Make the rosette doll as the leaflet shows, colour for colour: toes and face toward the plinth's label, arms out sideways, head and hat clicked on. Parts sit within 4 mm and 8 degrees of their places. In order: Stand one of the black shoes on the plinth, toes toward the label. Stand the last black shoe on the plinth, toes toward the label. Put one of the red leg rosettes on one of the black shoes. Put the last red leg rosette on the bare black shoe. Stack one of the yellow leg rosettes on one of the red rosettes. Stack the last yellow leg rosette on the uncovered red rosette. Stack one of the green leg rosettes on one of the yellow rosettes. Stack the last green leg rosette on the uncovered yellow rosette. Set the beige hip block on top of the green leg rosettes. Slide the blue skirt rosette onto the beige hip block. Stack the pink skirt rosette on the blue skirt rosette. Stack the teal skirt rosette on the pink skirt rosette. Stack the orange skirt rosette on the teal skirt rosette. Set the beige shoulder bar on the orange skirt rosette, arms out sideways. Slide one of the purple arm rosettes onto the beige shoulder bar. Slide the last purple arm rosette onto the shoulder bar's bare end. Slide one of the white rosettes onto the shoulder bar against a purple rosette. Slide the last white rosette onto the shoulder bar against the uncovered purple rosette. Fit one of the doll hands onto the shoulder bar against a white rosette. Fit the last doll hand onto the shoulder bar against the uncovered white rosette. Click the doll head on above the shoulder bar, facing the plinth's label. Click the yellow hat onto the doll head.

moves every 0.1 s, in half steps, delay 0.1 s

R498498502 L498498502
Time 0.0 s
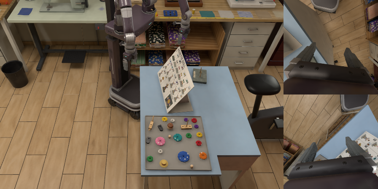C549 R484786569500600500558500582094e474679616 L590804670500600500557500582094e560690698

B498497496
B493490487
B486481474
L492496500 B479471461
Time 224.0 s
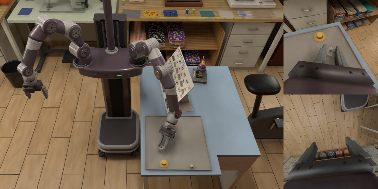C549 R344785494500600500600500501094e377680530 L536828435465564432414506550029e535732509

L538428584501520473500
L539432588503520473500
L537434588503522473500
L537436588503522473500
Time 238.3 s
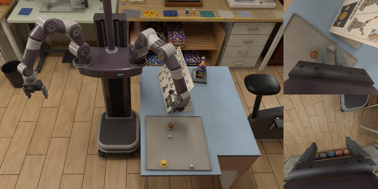C549 R344785494500600500600500501094e377680530 L561814497494596527587492549029e537706515

L527394541498464478500
L529394543495462476500
Re500502500 L530394545493460477500e471422559
L530394545493458477500e465430560
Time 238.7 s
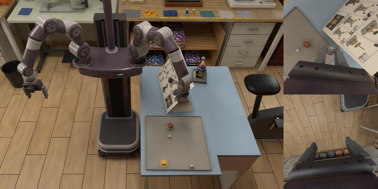C549 R344786494500600500600500501094e377680530 L567792505503597522568482571029e530689528

Re500504502 L532398548494456479500e469438557
Re500504502 L538402555494452479500e471444557
L547410562493446477500
L553424571493440477500
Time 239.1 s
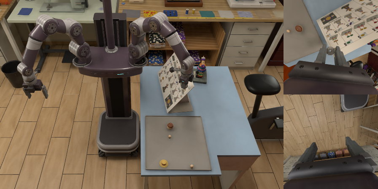C549 R344785494500600500600500501094e377680530 L575773516511597519537478590029e524677540

L561448579494434481500
L569474588496430482500
L573504587501430485500
L571528586503430487500
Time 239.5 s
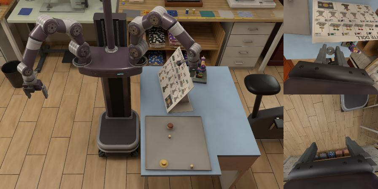C549 R344785494500600500600500501094e377680530 L589767535512596523482479596029e527676546

L568546584505432487500
L564554583505432485500
L562562583507432482500
L557566580506432480500
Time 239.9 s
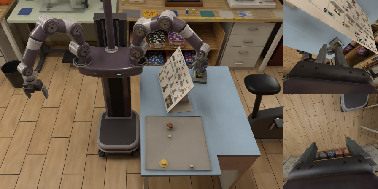C549 R344785494500600500600500501094e377680530 L601777549508595531442479579029e541685548

L553572577505432476500
L548576574505432474500
L546578572507436472500
L543574569507440474500
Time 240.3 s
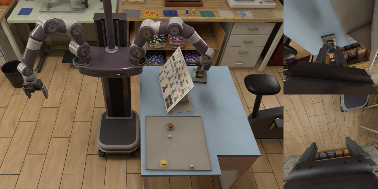C549 R344785494500600500600500501094e377680530 L611793565506592538410489542029e554698552

L539562559503454477500
L530548549503468483500
L522530536502482489500
L513514524
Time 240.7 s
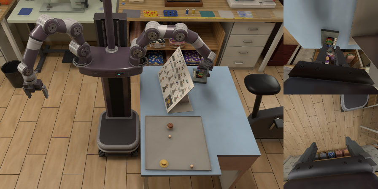C549 R344785494500600500600500501094e377680530 L618803575506591542402499517029e561708555

L507504513502498498500
hold
hold
hold
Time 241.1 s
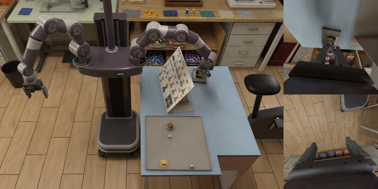C549 R344785494500600500600500501094e377680530 L619804576507590543401500517029e561709556

L498500500
hold
L498500498
hold
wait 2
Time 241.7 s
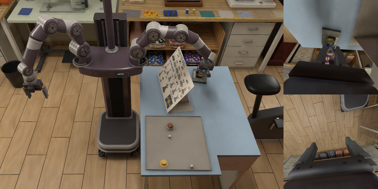C549 R344785494500600500600500501094e377680530 L619804576507590543401500517029e561709556

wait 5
L498498500
hold
hold
L500492510
L502486520
L504482528
L504480530
L503482526
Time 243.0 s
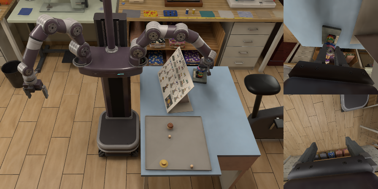C549 R344785494500600500600500501094e377680530 L620802580507590542401500517029e561707559

L502490518500498500500
L500498512
L500506510
L500508510
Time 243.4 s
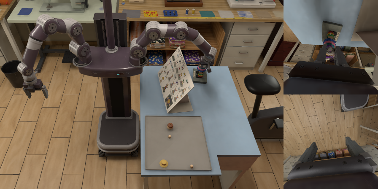C549 R344785494500600500600500501094e377680530 L620800584506590542401500516029e561707560

L500510510
L501514514
L500518520
L500516518
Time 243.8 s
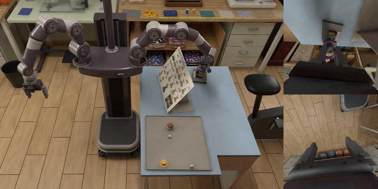C549 R344785494500600500600500501094e377680530 L621803586506590542401500516029e562710562

L501512514
hold
hold
L498498500
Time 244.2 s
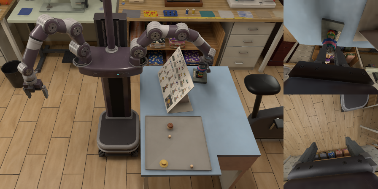C549 R344785494500600500600500501094e377680530 L621806589506590543401500516029e563711563

hold
L498498500500500498515
L498498500500500498509
hold
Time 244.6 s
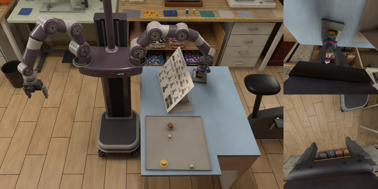C549 R344785494500600500600500501094e377680530 L621806589507590542401500516044e563711563

hold
hold
L496488493
L496476482
L493466456498500500500
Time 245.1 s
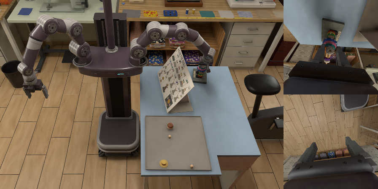C549 R344785494500600500600500501094e377680530 L621804588507590542401501516038e562709562

L490464431494498501500
L485480407490496500500
L486500391487494499500
L484516385485494499500
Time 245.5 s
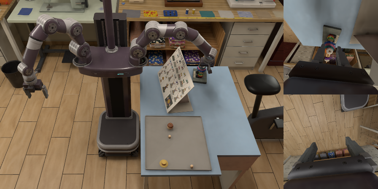C549 R344785494500600500600500501094e377680530 L619799572507592538401502514038e560705554

L486524382484494499500
L486526384482494500500
L486524384482494500500
L486524382481494498500
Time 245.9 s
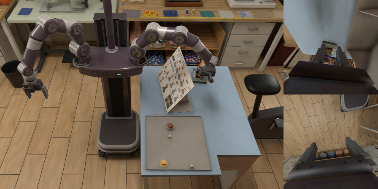C549 R344785494500600500600500501094e377680530 L616804549506596529401504509038e559708544

L488522382481494498500
L488520384481494498500
L488518382481494498503
L486516380479494498500
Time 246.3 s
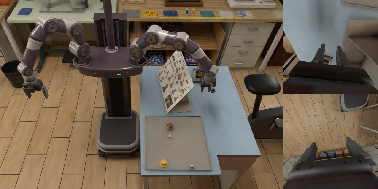C549 R344785494500600500600500501094e377680530 L614808524507598517400506505038e559712535

L488512380479494498500
L488510382479494496500
L488510382479494496500
L486510380477494497500
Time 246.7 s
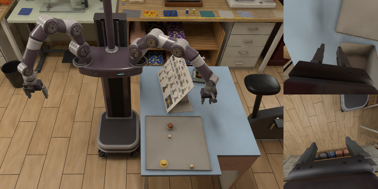C549 R344785494500600500600500501094e377680530 L612811500508600505400508499041e557717525

L484510381475494497500
L480512382471494498500
L475512381469494498500
L468516384467494499500
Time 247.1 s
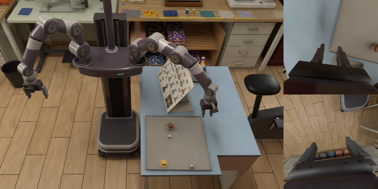C549 R344785493500600500600500501094e377680530 L608814475510599488401509493041e555723517

L464518385465496497500
L461518388463496497500
L455520389461496498500
L451522390459496498500
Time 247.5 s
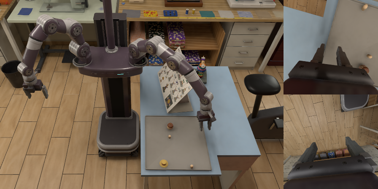C549 R344785494500600500600500501094e377680530 L601818451512593466401508488041e551729511

L448526394459496498500
L448524396459496500500
L448524398457496501500
L449524400459496500500
